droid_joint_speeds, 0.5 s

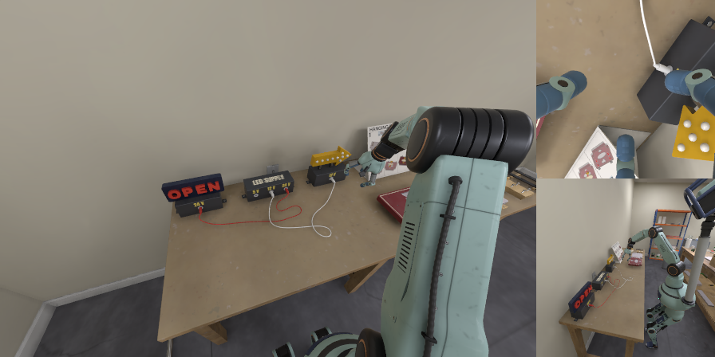R joints 41 32 83 23 46 -53, 495 -375 184, 32 -1 -95, 95 -2 32, 74, tips 0 -44 146, 39 22 146, -39 23 146. Torso joints 273. Base. Camera 52 184 709, 70 -23 -67, -31 -95 0

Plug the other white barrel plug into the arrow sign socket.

done
